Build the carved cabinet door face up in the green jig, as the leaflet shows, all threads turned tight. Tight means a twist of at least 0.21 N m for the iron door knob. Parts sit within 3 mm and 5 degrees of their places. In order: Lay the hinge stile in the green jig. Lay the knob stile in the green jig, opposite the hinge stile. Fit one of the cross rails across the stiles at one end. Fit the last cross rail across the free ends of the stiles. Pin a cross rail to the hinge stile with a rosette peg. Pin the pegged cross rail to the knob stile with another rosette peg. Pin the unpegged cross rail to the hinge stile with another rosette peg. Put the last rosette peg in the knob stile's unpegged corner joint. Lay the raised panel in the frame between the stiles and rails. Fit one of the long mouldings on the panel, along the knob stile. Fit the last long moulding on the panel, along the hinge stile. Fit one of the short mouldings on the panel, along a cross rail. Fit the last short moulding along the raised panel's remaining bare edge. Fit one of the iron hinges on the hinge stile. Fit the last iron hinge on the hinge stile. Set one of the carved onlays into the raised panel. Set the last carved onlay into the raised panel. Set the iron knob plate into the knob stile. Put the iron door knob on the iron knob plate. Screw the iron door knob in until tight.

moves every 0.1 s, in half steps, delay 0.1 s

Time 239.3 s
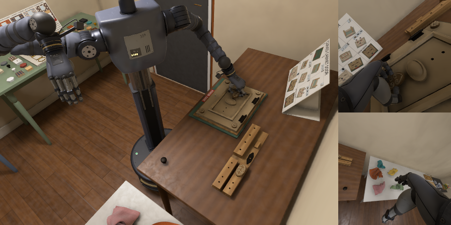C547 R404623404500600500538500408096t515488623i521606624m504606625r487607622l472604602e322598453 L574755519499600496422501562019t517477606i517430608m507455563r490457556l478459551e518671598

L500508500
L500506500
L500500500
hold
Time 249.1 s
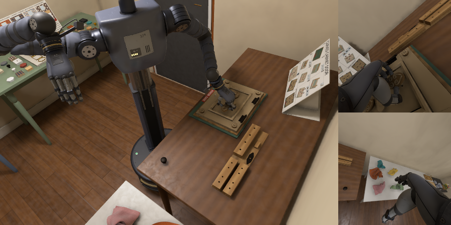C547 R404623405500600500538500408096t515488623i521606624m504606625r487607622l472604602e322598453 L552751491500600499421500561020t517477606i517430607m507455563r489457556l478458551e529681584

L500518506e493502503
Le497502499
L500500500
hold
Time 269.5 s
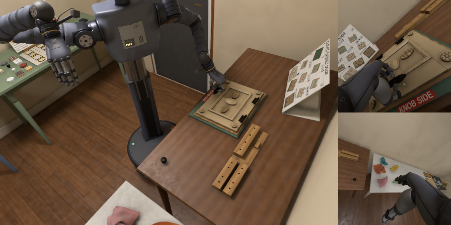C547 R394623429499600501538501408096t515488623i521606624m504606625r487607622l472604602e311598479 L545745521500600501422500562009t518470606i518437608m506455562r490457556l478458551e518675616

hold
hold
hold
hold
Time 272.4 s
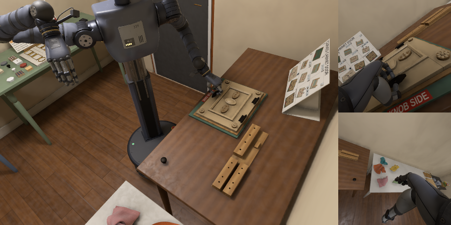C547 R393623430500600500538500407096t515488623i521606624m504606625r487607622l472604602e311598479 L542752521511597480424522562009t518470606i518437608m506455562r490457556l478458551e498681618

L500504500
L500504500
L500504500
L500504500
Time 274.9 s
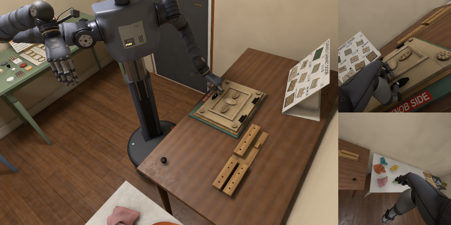C547 R393623430500600500538500407096t515488623i521606624m504606625r487607622l472604602e311598479 L543748521512597480424522562013t517473607i518432607m506457574r490460564l479461558e500679620

L502452499511500506500r500500502l500500501e554468507
L503470497520500513500
L504482494526500516500
L502486495526502516500
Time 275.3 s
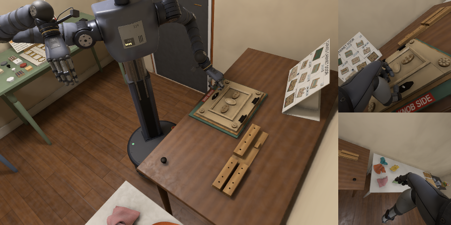C547 R393623430500600500538500407096t515488623i521606624m504606625r487607622l472604602e311598479 L543741521504600492423508563013t517473607i518432607m506457574r490460566l478461559e514673619

L501490497517502510500
hold
hold
hold
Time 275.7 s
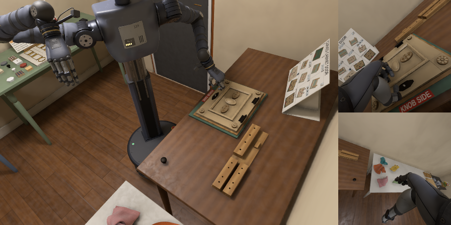C547 R393623430500600500538500407096t515488623i521606624m504606625r487607622l472604602e311598479 L543740521500600499424500564013t517473607i518432607m506457574r490460566l478461559e521671616

hold
Lt500503504i499496506m500500504
L502500499t500513513i500484515m499498520
Lt500526517i502471517m498477542
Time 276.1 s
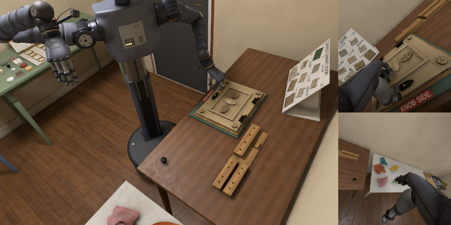C547 R393623430500600500538500407096t515488623i521606624m504606625r487607622l472604602e311598479 L543740521500600499423500564020t518477612i517426615m506457581r490460566l478461559e521671616

Lt500530513i505470510m500445545
Lt500525504i506480502m501446529
Lt498513499i505492499m502460508
Lt498507498i502497499m501482499
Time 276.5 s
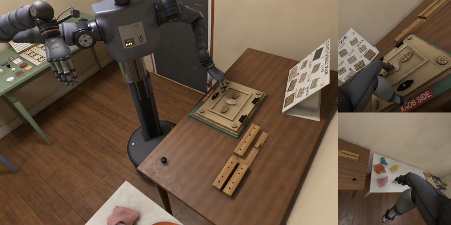C547 R393623430500600500538500407096t515488623i521606624m504606625r487607622l472604602e311598479 L543739521500600499424500564095t517509624i523396625m506402626r490460566l478461559e521671616

Lt498503499m500492499
hold
hold
L488500485t500498500i501501500m500502500
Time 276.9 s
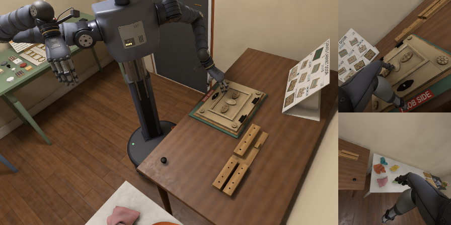C547 R393623430500600500538500407096t515488623i521606624m504606625r487607622l472604602e311598479 L543739521500600499424500564096t515512623i523396625m506394625r490460566l478461559e521671616

L476500466500502500500t500490501i501510500m500511500
L458502443500506500500t500487501i500511500m500513500
L445502427500508500500t500485501i500508499m500512500
L437502415500510500500t500486500i500509499m500512500
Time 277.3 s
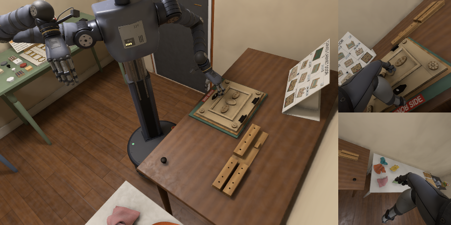C547 R393623430500600500538500407096t515488623i521606624m504606625r487607622l472604602e311598479 L535740511500600499426500567077t515499624i524408625m506406625r490460566l478461559e520681608

L433502412500510500500t500486500i500512500m500512500e490574420
L433502410500510500500t500487500i500512500m500512500e483572414
L433502410500510500500t500495500i500505500m500510500e476566411
L433502410500510500500t500497500i500505500m500505500
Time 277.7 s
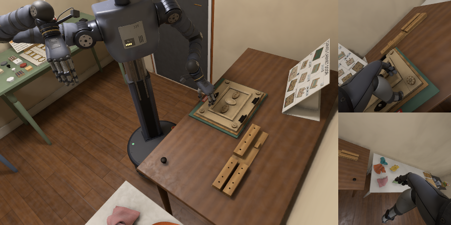C547 R393623430500600500538500407096t515488623i521606624m504606625r487607622l472604602e311598479 L520740492500600500431500572048t515484624i524420625m506421625r490460566l478461559e516697590

L433502410500510500500t500502500i500501500m501500500
L433502410498510501500t500497500i500503500m500501500r500500499
L433502410498510501500t500498500i500502500r500499500
L433502412500510500500t500497500
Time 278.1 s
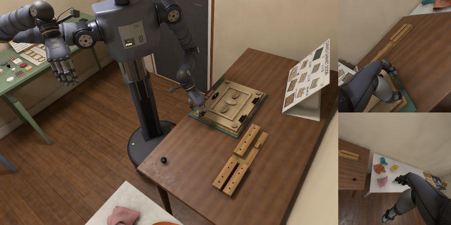C547 R393623430500600500538500407096t515488623i521606624m504606625r487607622l472604602e311598479 L506741473500600499436501577045t515483624i524423625m506423625r490460565l478461559e508707570

L433502412501510502500t500493499i500504499m500504499r500500499l501499499e465520406
L433502410501510502500t500498500i500501500m500501500r500501500l501500500e472512406
L433502410498508501500t499501500r500500501e494500402
L433502410498508501500r500500501l500500501e515486395
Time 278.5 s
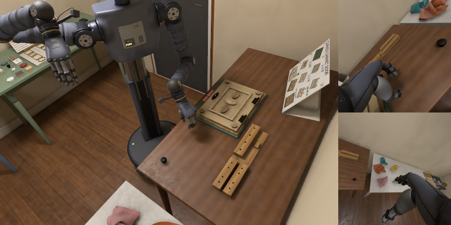C547 R393623430500600500538500407096t515488623i521606624m504606625r487607622l472604602e311598479 L491741454500600500442500581040t515480624i524425625m506425625r490460566l479461559e503709549

L435502412498510501500e518476394
L435502412500510500500t500501500e493478400
L433502412500510500500e465482411
L431502413498510501500e450480417
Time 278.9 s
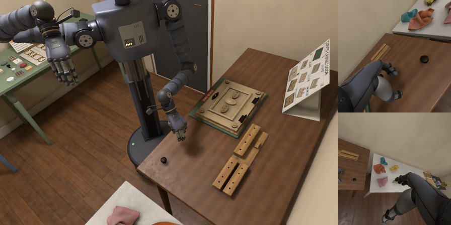C547 R394623430500600500538500407096t515488623i521606624m504606625r487607622l472604602e311598479 L477742435500600500447500585042t515482624i524425625m506425625r490460566l479461560e501705528

L431500413498510501500e451472418
L435504418499510503500e468460414
L445508427498508501500e486450415
L465514449498504501500e497458437
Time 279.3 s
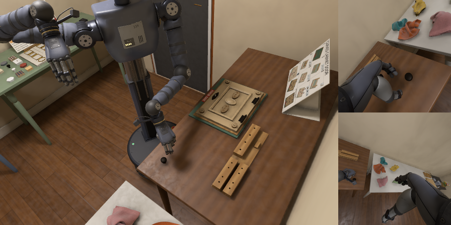C547 R393623430500600500538500407096t515488623i521606624m504606625r487607622l472604602e311598479 L463743417500600500453501588042t515482624i524425625m506425625r490460566l479461560e493696509

L483518472e502474463
L494514491501502502500
hold
hold
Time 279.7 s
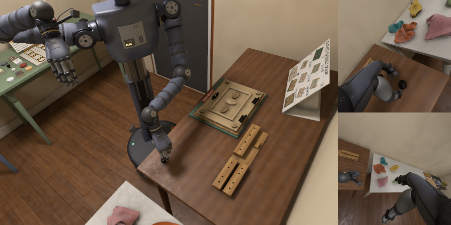C547 R393623430500600500538500407096t515488623i521606624m504606625r487607622l472604602e311598479 L461746414500600500455500589042t515482624i524425625m506425625r490460566l479461560e494693504

L501500502
hold
L500500500
hold
L502500499
hold
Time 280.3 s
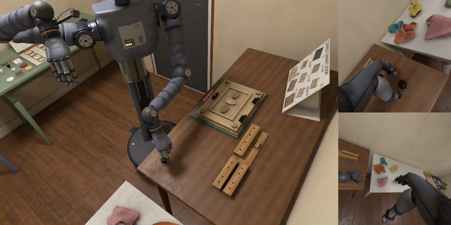C547 R393623430500600500538500407096t515488623i521606624m504606625r487607622l472604602e311598479 L461746414500600500455500589042t515482624i524425625m506425625r490460566l479461560e494693505

hold
hold
L500510500
L503522501e505496496
L503538501500498500500e507492491
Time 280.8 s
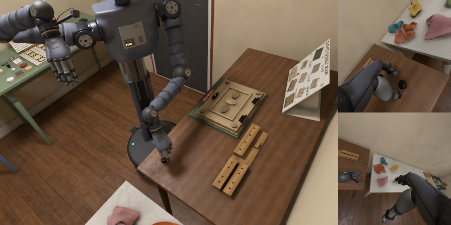C547 R393623430500600500538500407096t515488623i521606624m504606625r487607622l472604602e311598479 L461747414500600500455500589042t515482624i524425625m506425625r490460566l479461560e494693504

L504546499e505490490
L502542499e499492492
L500530500e498492494
L500514500e499496496
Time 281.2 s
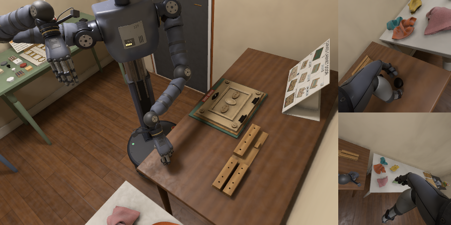C547 R393623430500600500538500407096t515488623i521606624m504606625r487607622l472604602e311598479 L462756413500600500454500589042t515482624i524425625m506425625r490460566l479461560e494691502

Le499498498
hold
Lt500495500i500505500m500505500
hold
